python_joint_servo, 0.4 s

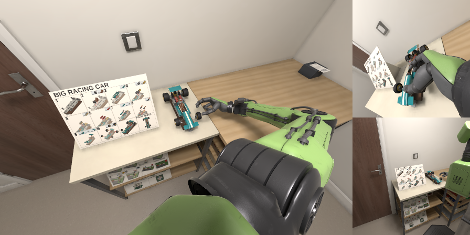R joints -31 70 73 53 140, 398 -441 110, 28 93 -25, 95 -31 -6, 52, tips 15 13 124, 24 80 125, 6 80 125, -10 40 66. Torso joints 690. Base. Head -38 52. Camera 109 -46 638, 49 -38 -79, -61 -79 0
arm.servo_j([-0.535, 1.218, 1.274, 0.930, 2.441])
arm.gripper.move(0.052)
arm.move_thumb(0.015, 0.013, 0.124)
arm.move_index(0.024, 0.080, 0.125)
arm.move_middle(0.006, 0.080, 0.125)
arm.move_ring(-0.010, 0.040, 0.066)
torso.move(0.690)
base.move(0.000, 0.000, 0.000)
head.move(-0.662, 0.909)

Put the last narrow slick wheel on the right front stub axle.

arm.servo_j([-0.539, 1.208, 1.279, 0.917, 2.432])
arm.move_index(0.024, 0.081, 0.125)
torso.move(0.738)
